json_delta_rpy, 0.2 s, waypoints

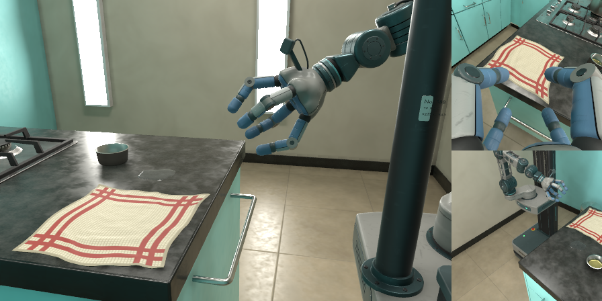R 105 412 1050, -28 79 -54, 89 0 -46, 79, tips 0 -48 157, 49 0 158, 0 49 158, -49 0 158. Camera -590 312 1243, 92 20 -33, 21 -98 0

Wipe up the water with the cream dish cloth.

{"arm": {"position": {"x": 0.3, "y": 27.2, "z": -13.9}, "rotation": {"roll": -5.4, "pitch": 0.6, "yaw": -6.5}, "grip": 0.41, "thumb": {"thumb_x": 0.0, "thumb_y": 9.0, "thumb_z": -1.0}, "index": {"index_x": -11.0, "index_y": 0.0, "index_z": -2.0}, "middle": {"middle_x": 0.0, "middle_y": -11.0, "middle_z": -2.0}, "ring": {"ring_x": 11.0, "ring_y": 0.0, "ring_z": -2.0}}}
